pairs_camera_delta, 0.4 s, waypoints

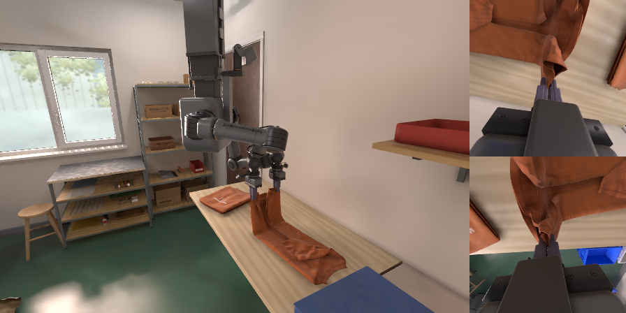R 104 230 1289, 1 96 27, 54 22 -81, 6. L 254 200 1385, 1 96 27, -54 -22 81, 6. Base. Camera 1587, -2 -96 -27

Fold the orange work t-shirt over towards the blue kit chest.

R: position x=+1 y=+0 z=-1 rotation rx=-0.1 ry=+0.0 rz=+0.0 grip=-1 | L: position x=+1 y=+0 z=-1 grip=-1 | base forward=+82 left=-75 turn_left=+0.0
